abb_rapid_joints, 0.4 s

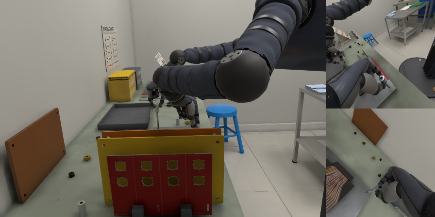R joints 64 -2 -79 62 53 -52 15, 586 157 129, 0 0 -100, 65 76 0, 4, tips 16 34 124, 16 61 125, 6 45 62, -10 43 55, -22 42 51. L joints -24 66 4 120 98 -67 -47, 297 286 128, -24 -11 -96, -37 93 -1, 4, tips 16 -34 124, 15 -61 125, 6 -45 63, -10 -42 56, -22 -42 51. Torso joints 765. Base. Camera -166 980 448, 63 -72 -29, -76 -65 -5
T_ROB_R: MoveAbsJ [64.1,-1.6,-78.7,62.2,52.6,-51.9,15.3], vmax, fine, tool0;
T_ROB_R: g_MoveTo 3.8;
T_ROB_R: Set_thumb [15.6,34.2,124.1];
T_ROB_R: Set_index [15.8,60.9,124.9];
T_ROB_R: Set_middle [6.5,45.1,62.1];
T_ROB_R: Set_ring [-10.3,43.2,55.5];
T_ROB_R: Set_little [-22.1,42.2,50.5];
T_ROB_L: MoveAbsJ [-24.0,66.4,3.9,120.1,98.3,-66.6,-47.3], vmax, fine, tool0;
T_ROB_L: g_MoveTo 4.2;
T_ROB_L: Set_thumb [15.6,-33.9,124.0];
T_ROB_L: Set_index [15.4,-61.2,125.1];
T_ROB_L: Set_middle [6.4,-45.1,63.0];
T_ROB_L: Set_ring [-10.4,-42.1,56.0];
T_ROB_L: Set_little [-21.9,-41.7,50.6];
Set_torso [765.0];
Set_base [0.0,0.0,0.0];

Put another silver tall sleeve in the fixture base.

T_ROB_R: MoveAbsJ [62.4,-3.3,-84.2,55.7,54.4,-44.3,14.4], vmax, fine, tool0;
T_ROB_R: g_MoveTo 0.0;
T_ROB_R: Set_thumb [16.2,45.5,120.7];
T_ROB_R: Set_index [17.6,49.2,121.0];
T_ROB_R: Set_ring [-10.6,43.5,55.4];
T_ROB_R: Set_little [-21.7,42.2,50.4];
T_ROB_L: MoveAbsJ [-20.2,61.8,-4.1,114.3,94.0,-65.0,-52.0], vmax, fine, tool0;
T_ROB_L: g_MoveTo 0.0;
T_ROB_L: Set_thumb [16.0,-44.3,120.1];
T_ROB_L: Set_index [16.9,-50.2,121.8];
T_ROB_L: Set_middle [6.4,-45.1,62.9];
T_ROB_L: Set_ring [-10.6,-42.3,55.7];
T_ROB_L: Set_little [-21.5,-41.7,50.5];
Set_torso [763.7];
